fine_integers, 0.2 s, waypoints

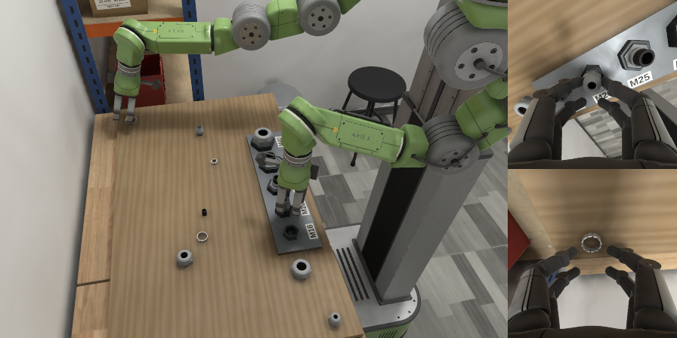R 736 -294 49, 29 -2 -96, 7 100 0, 42, tips 18 -28 146, 18 29 146, -18 29 146, -18 -28 146. L 332 144 64, 0 0 -100, -48 -88 0, 23, tips 19 19 147, 18 -20 148, -18 -17 147, -18 17 146. Base. Camera 547 740 832, -14 -68 -72, -98 19 1
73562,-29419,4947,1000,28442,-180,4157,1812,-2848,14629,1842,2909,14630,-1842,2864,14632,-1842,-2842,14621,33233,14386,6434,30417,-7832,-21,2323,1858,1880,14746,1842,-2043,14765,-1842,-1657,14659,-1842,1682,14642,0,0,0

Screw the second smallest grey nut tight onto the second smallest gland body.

73545,-29436,4910,1003,28447,-175,4182,1812,-2904,14621,1842,2919,14625,-1842,2896,14638,-1842,-2874,14628,33206,14393,6223,30441,-7765,-31,796,1858,1154,14329,1842,-607,14147,-1842,-727,14206,-1842,744,14190,17,7,1
